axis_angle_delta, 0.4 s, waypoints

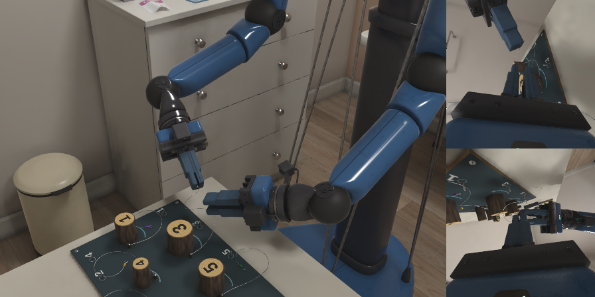R 500 -22 872, 25 85 -46, -94 32 9, 2. L 511 44 863, 52 -81 -26, -15 22 -96, 13. Base. Camera 958 626 1491, -52 -64 -56, -77 63 0

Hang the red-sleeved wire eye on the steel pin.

right position: 6.1 -1.9 0.7; rotation: -0.96 0.13 -0.24 19.2; gripper: 0.0
left position: -3.6 5.7 1.5; rotation: 0.85 0.53 0.01 14.4
base: 0.0 0.0 0.0
